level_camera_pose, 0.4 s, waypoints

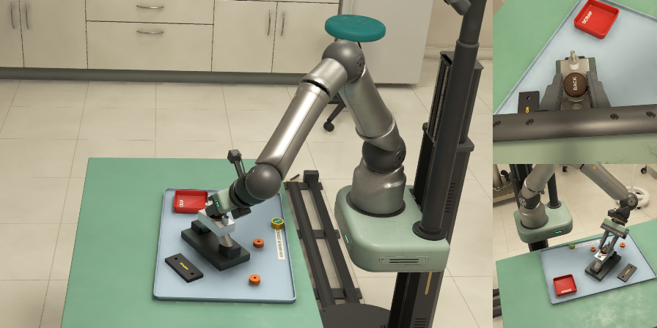R -9 985 1606, -43 69 58, 80 0 60, 31. Camera 1106, 3 47 88, 100 -6 0
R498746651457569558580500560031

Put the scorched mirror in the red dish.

R498742652457569558580500560025
